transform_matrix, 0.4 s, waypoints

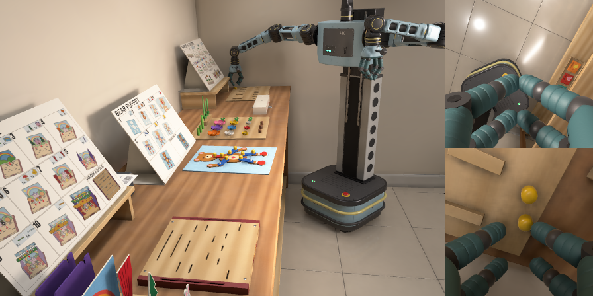R 240 -757 822, -5 -11 -99, 92 -39 0, 21, tips 19 -19 131, 19 18 131, -19 18 131, -19 -18 131. L 340 353 1005, 0 0 -100, 91 -41 0, 0, tips 19 7 130, 19 -7 131, -19 -8 131, -19 5 130. Base. Camera 1781 1288 1343, -52 -77 -37, -81 58 -7
right matrix: 0.388 0.920 -0.051 0.240 0.913 -0.392 -0.111 -0.757 -0.122 -0.003 -0.993 0.822; gripper: 0.021; thumb: 0.019 -0.019 0.131; index: 0.019 0.018 0.131; middle: -0.019 0.018 0.131; ring: -0.019 -0.018 0.131
left matrix: 0.406 0.914 -0.003 0.340 0.914 -0.406 0.000 0.353 -0.001 -0.003 -1.000 1.005; gripper: 0.000; thumb: 0.019 0.007 0.130; index: 0.019 -0.007 0.131; middle: -0.019 -0.008 0.131; ring: -0.019 0.005 0.130
base: 0.000 0.000 0.000

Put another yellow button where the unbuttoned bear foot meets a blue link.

right matrix: 0.387 0.920 -0.051 0.244 0.913 -0.391 -0.113 -0.764 -0.124 -0.003 -0.992 0.813; gripper: 0.020; thumb: 0.019 -0.018 0.131
left matrix: 0.406 0.914 -0.003 0.340 0.914 -0.406 -0.002 0.353 -0.003 -0.002 -1.000 1.005; thumb: 0.019 0.005 0.130; index: 0.019 -0.003 0.129; middle: -0.019 -0.005 0.129; ring: -0.019 0.001 0.128
